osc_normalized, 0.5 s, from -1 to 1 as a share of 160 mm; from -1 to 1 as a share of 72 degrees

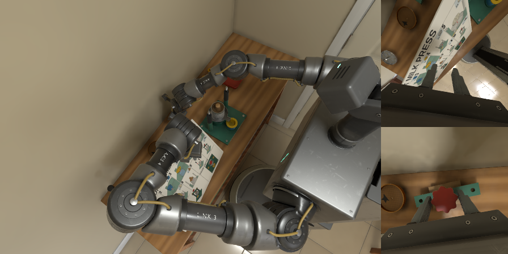R 667 25 922, 34 5 -94, 15 -99 0, 60. L 425 200 1131, 0 0 -100, -89 -45 0, 35. Base. Camera 191 359 1993, 32 -28 -91, -82 -56 -11

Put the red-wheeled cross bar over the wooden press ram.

[-0.016, -0.014, 0.144, 0.000, 0.000, 0.000, 0.17, 0.000, 0.000, 0.000, 0.000, 0.000, 0.000, 0.36, 0.000, 0.000, 0.000]
